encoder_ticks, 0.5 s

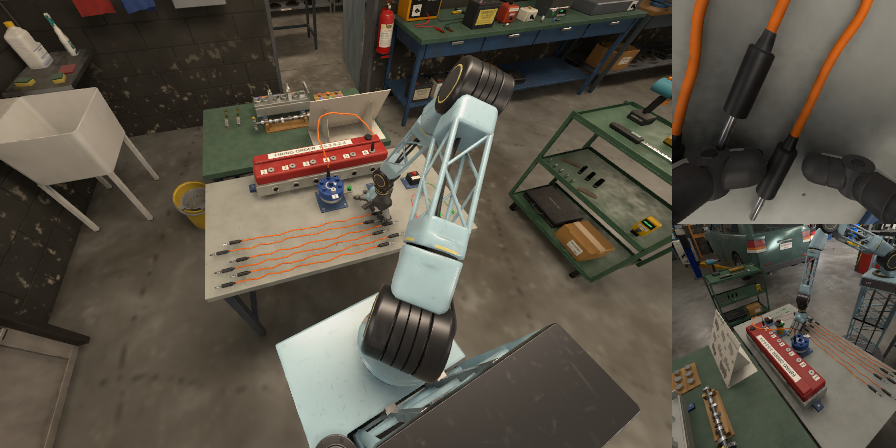R joints 50 60 21 106 -59 18 9, 608 -345 5, 11 -4 -99, 98 14 10, 24, tips 0 -25 157, 30 124 157, 0 23 160, -30 123 159. Torso joints 633. Base. Camera 5 171 975, 53 -27 -81, -45 -89 0
2613,2728,2286,3254,1376,2257,2152,24,0,-25,157,30,124,157,0,23,160,-30,123,159,633,0,0,2048

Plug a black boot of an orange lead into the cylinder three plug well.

2608,2729,2283,3255,1376,2253,2157,15,0,-20,158,30,125,157,0,18,160,-30,124,157,633,0,0,2048
